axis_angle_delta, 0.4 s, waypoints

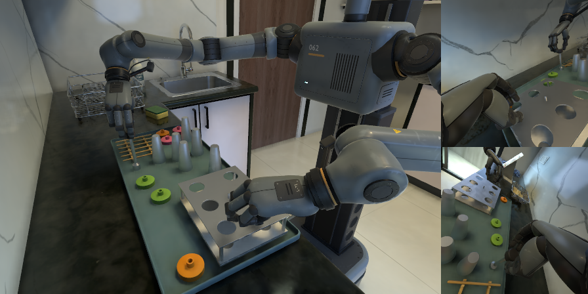R 703 -217 136, 1 0 -100, 43 90 0, 33, tips 17 22 123, 26 71 125, 6 71 124, -13 40 67. L 613 191 91, 12 -49 -86, -88 36 -32, 22, tips 17 -27 123, 25 -66 125, 6 -67 124, -13 -40 67. Base. Camera 851 462 428, -49 -73 -48, -82 57 -2

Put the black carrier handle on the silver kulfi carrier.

right position: 0.0 0.0 -0.2; gripper: 2.0; thumb: 0.0 0.6 0.0; index: 0.0 -0.8 0.0; middle: 0.0 -0.8 0.0; ring: 0.0 0.0 0.0
left position: 0.0 0.0 0.0; gripper: 2.2; thumb: 0.0 0.1 0.0; index: 0.0 0.0 0.0; middle: 0.0 0.0 0.0; ring: 0.0 0.0 0.0
base: 0.0 0.0 0.0
